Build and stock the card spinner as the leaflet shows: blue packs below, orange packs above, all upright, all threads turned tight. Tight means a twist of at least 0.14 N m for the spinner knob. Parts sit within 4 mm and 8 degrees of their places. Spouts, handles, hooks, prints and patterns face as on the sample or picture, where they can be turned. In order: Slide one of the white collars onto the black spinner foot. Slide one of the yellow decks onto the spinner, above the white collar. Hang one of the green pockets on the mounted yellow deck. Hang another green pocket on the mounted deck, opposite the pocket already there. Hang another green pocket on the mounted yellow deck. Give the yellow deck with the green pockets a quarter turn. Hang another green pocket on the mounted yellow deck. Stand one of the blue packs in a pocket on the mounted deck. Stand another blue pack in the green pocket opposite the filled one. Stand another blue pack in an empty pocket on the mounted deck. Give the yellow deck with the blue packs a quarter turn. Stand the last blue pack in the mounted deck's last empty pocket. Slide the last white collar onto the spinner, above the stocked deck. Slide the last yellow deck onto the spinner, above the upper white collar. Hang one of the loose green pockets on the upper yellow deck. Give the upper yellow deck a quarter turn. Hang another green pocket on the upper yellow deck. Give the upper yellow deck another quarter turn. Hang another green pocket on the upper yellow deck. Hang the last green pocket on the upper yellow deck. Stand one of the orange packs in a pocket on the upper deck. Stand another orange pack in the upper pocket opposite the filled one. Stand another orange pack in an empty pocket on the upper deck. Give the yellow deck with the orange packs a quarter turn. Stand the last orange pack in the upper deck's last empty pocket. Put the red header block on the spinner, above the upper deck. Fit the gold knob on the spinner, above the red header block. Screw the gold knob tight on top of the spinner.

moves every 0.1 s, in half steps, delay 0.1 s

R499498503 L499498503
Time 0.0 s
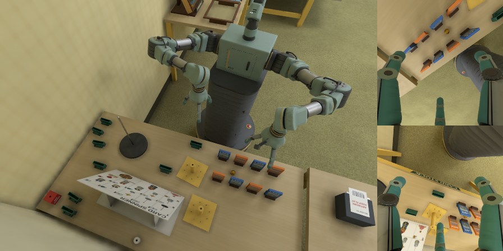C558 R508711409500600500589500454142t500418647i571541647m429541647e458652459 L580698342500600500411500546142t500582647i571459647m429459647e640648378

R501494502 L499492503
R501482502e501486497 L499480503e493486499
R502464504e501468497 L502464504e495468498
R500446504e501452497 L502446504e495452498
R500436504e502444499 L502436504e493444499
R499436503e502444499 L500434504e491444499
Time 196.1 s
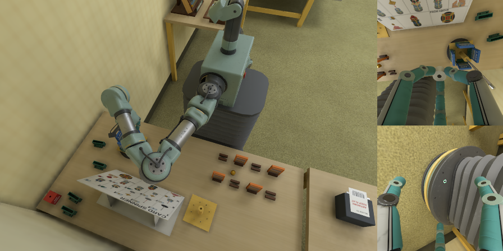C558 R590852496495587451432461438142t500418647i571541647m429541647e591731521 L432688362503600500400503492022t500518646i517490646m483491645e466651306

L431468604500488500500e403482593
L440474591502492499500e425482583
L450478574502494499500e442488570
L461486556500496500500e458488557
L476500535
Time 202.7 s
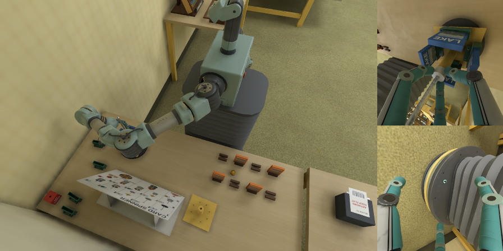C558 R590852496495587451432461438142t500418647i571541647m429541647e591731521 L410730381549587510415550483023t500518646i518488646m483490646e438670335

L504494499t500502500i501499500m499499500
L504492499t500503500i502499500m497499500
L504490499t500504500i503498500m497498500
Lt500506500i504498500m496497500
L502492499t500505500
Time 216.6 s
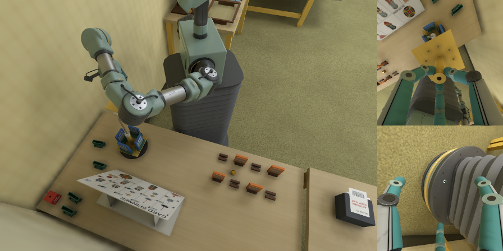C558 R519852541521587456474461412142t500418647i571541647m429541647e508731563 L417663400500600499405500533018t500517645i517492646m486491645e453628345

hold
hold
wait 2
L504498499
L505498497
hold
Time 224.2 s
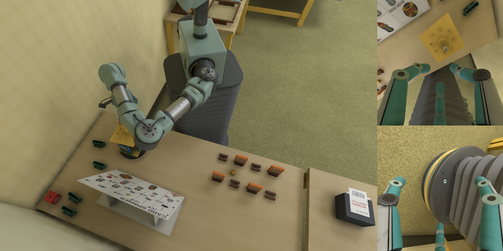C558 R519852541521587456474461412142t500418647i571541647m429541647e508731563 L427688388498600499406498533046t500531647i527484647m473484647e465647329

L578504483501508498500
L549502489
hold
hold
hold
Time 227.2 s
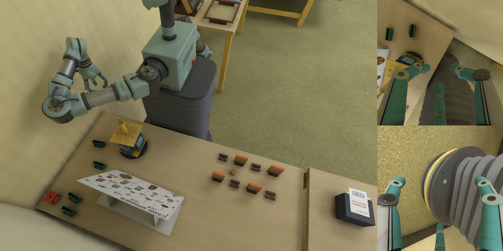C558 R523852523496587451434461436142t500418647i571541647m429541647e523731548 L377688428498600500438499579046t500531647i527484647m473484647e373648360

hold
hold
hold
hold
hold
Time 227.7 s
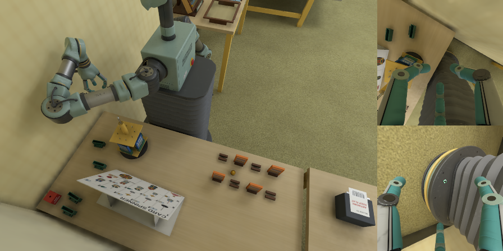C558 R522852523496587451434461436142t500418647i571541647m429541647e523731548 L376688428498600500438499579046t500531647i527484647m473484647e373648360

L486512458500518500500
L473526416500538500500
L467536382500550500500
L472536377500550500500
L473536375498550500500
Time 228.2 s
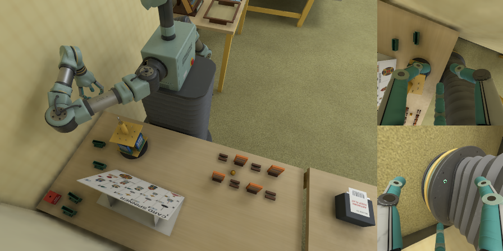C558 R522852523496587451434461436142t500418647i571541647m429541647e523731548 L371693413499600500457499590046t500531647i527484647m473484647e386650343

L473538373498550500500
L472540371498550500500
L471542367498550500500
L471542367498548500500
L469544366498546500500
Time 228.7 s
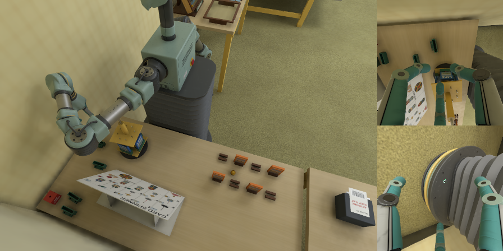C558 R522852523496587451434461436142t500418647i571541647m429541647e523731548 L365702386499600500491500600046t500531647i527484647m473484647e404654329

L469546366500542500500
L469546366500538500500
L471548365498532500500
L471548367498528500500
L470550367498524500500
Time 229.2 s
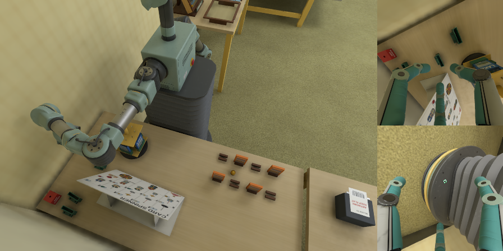C558 R522852523496587451434461436142t500418647i571541647m429541647e523731548 L358713355500600501522499597046t500531647i527484647m473484647e419656321

L470550367498522500500
L470552367499518502500
L470556371499516502500
L470558378499516502500
L473562389498514500500
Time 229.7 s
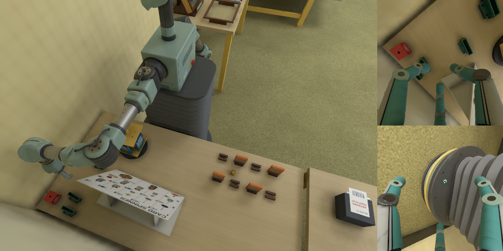C558 R522852523496587451434461436142t500418647i571541647m429541647e523731548 L349727322500600501539499592046t500531647i527484647m473484647e418657322

L478566411498512500500
L486572433498508500500
L493570463
L498564484
L500550498e481512513
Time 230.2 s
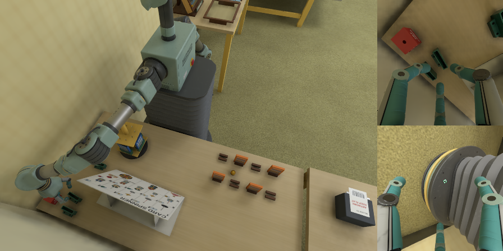C558 R522852523496587451434461436142t500418647i571541647m429541647e523731548 L345744304501600500546499589046t500531647i527484647m473484647e407663327

L502536501
L502516501
hold
L502498501
hold
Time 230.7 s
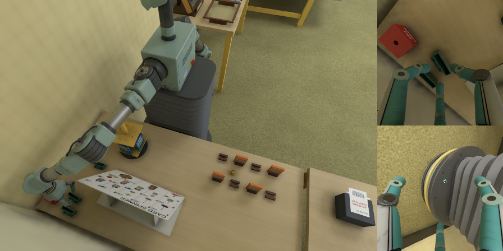C558 R522852523496587451434461436142t500418647i571541647m429541647e523731548 L345751304500600500545500589046t500531647i527484647m473484647e406664328

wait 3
L501496504
L501494504
L501494504
hold
hold
L504512501
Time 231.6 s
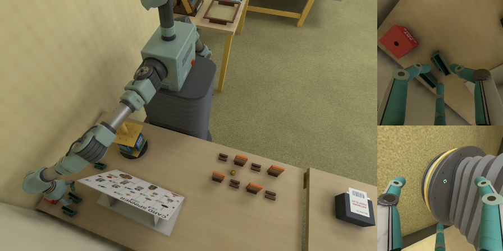C558 R522852523496587451434461436142t500418647i571541647m429541647e523731548 L345750305500600500545500589046t500531647i527484647m473484647e405664328

L504526501
L504540501500502502500
L502542500
L502536501
L502526501
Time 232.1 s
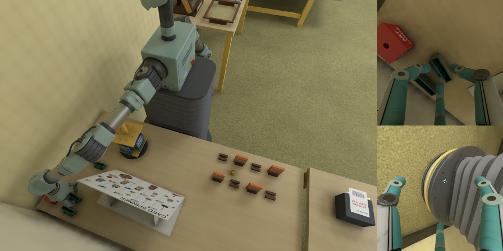C558 R522852523496587451434461436142t500418647i571541647m429541647e523731548 L345759305500600500546500589046t500531647i527484647m473484647e403668330

L502512501
L502504501
hold
hold
hold
Lt500491500i493504500m508504500
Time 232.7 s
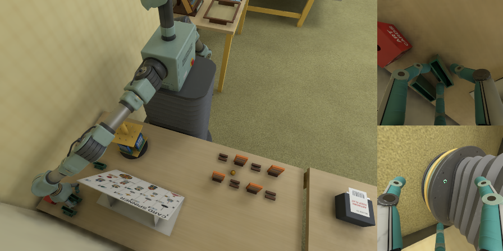C558 R522852523496587451434461436142t500418647i571541647m429541647e523731548 L345761305499600500546500589046t500531647i527484647m473484647e402669331

Lt500487500i490506500m511506500
Lt500491500i492505500m508505500
Lt500496498i494503498m506504498
Lt500493497i492505496m508505496
hold
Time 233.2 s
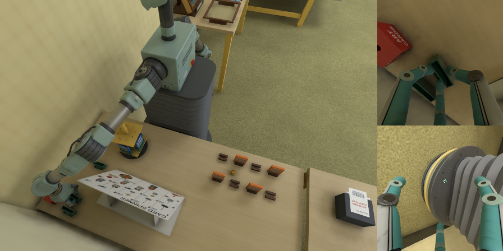C558 R522852523496587451434461436142t500418647i571541647m429541647e523731548 L345761305499600500546500589026t500522647i518489646m482489646e402669331

Lt500492497i495505498
Li498505499m503505498
Lt500493497i496504498m504505498
hold
hold
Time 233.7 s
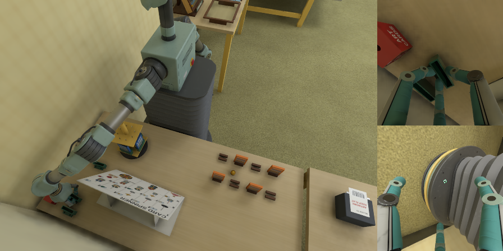C558 R522852523496587451434461436142t500418647i571541647m429541647e523731548 L345761305499600500546500589021t500521646i515490645m486490645e402669331

L502476501
L504458507
L510448533500498500500
L519454569500496500500
L528462606500494500500
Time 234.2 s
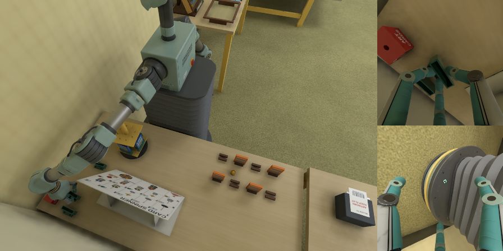C558 R522852523496587451434461436142t500418647i571541647m429541647e523731548 L347754310500600500545500589020t500521646i514490645m486490645e408663327

L534468630500494500500
L537472643500494500500
L539472649500494500500
L539466649500492500500
L538460647500492500500
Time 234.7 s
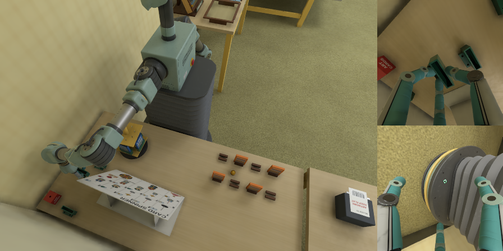C558 R522852523496587451434461436142t500418647i571541647m429541647e523731548 L354748338499600499541501591020t500521646i514490645m486490645e415660323

L538454645502492500500i497505498
L537450643502494500500
L537446641501492498500
L536442639500492498500
Re502500500 L536440639500492500500e434498535
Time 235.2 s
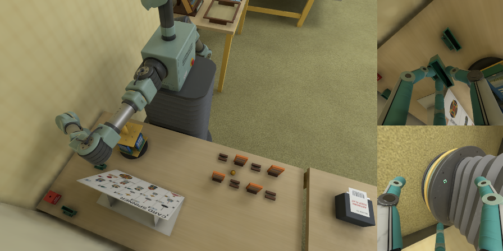C558 R522852523496587451434461436142t500418647i571541647m429541647e523731548 L362737374499600499535501594020t500521646i514490645m486490645e409660325

L536440637500494500500
L533442628500494500500
L533446618500494500500
L529448610502494500500
L529448608502494500500i498506498m503505498
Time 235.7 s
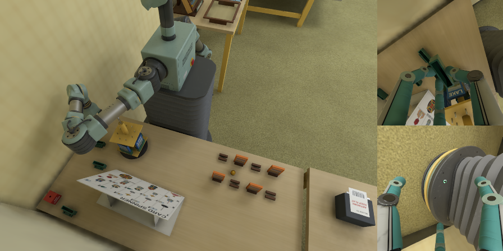C558 R522852523496587451434461436142t500418647i571541647m429541647e523731548 L369724403499600498530502595020t500521646i514490645m486490645e392659337

L528450606500494498500
L527452601500494500500i497504498m503504498
L519466569
hold
hold
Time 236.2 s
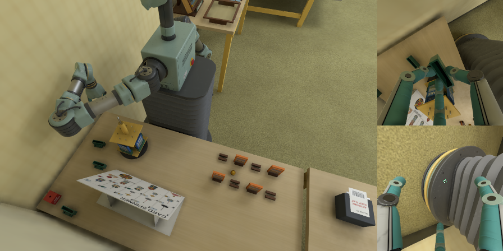C558 R522852523496587451434461436142t500418647i571541647m429541647e523731548 L374716422499600498527502596020t500521646i514490645m487490645e378657352

hold
L501498498
hold
hold
hold
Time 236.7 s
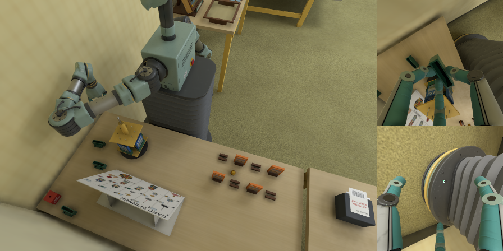C558 R522852523496587451434461436142t500418647i571541647m429541647e523731548 L374716421499600499527502596020t500521646i514490645m487490645e378657352

L502500500
hold
hold
hold
hold
B493500500
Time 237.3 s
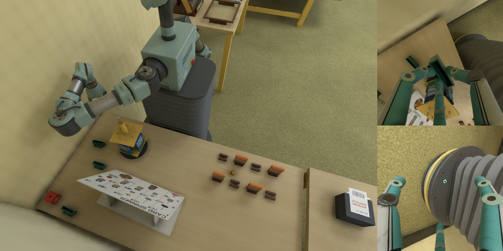C558 R522852523496587451434461436142t500418647i571541647m429541647e523731548 L374716422499600499527502596020t500521646i514490645m487490645e378657352

B480500500
L505496497500500500500 B465500499
L513492495 B453500499
B443500499
B437500500
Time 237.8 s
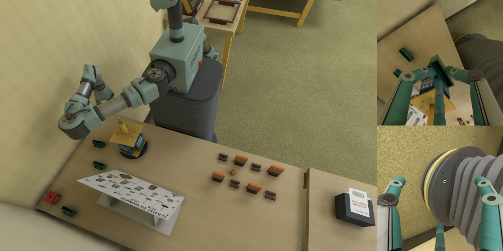C558 R540852517496587451434461436142t500418647i571541647m429541647e541731542 L392716416499600499527502596020t500521646i514490645m487490645e395657346

B435500499
B437500499
B443500499
B452500500
B464500500
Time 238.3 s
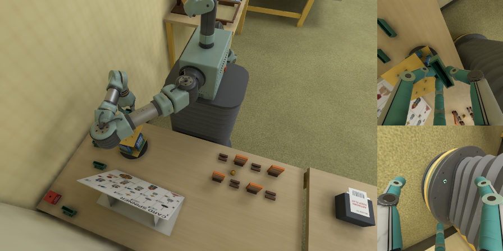C558 R567852508496587451433461436142t500418647i571541647m429541647e566731533 L419716407499600499527502596020t500521646i514490645m487490645e419657339

B478500499
hold
hold
hold
hold
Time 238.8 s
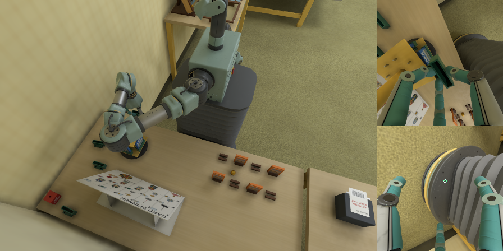C558 R574852505496587451433461437142t500418647i571541647m429541647e576731530 L425716405499600498527502596020t500521646i514490645m487490645e429657335

hold
hold
hold
hold
hold
